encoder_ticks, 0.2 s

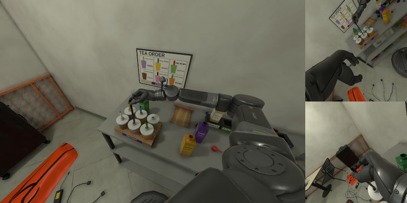R joints 59 67 -68 107 131 -19 22, 485 -152 307, -4 95 -31, 100 5 0, 0, tips 15 36 124, 16 56 126, 7 45 65, -10 42 58, -22 41 52. L joints 56 77 -24 114 112 -88 -21, 350 313 379, 0 0 -100, -50 87 0, 37, tips 15 -20 124, 24 -73 125, 7 -73 125, -10 -40 66, -22 -39 60. Torso joints 360. Base. Head -30 40. Camera 67 -42 662, 66 -38 -65, -50 -87 0
2722,2811,1276,3267,3542,1827,2301,0,15,36,124,16,56,126,7,45,65,-10,42,58,-22,41,52,2682,2924,1777,3348,3318,1049,1808,37,15,-20,124,24,-73,125,7,-73,125,-10,-40,66,-22,-39,60,360,0,0,2048,1706,2503

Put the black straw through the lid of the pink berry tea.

2721,2813,1273,3273,3538,1833,2303,0,17,43,122,17,48,124,7,45,65,-10,41,58,-21,41,52,2682,2924,1777,3348,3318,1049,1808,37,15,-21,124,24,-73,125,7,-73,125,-10,-40,65,-21,-39,60,360,0,0,2048,1706,2503
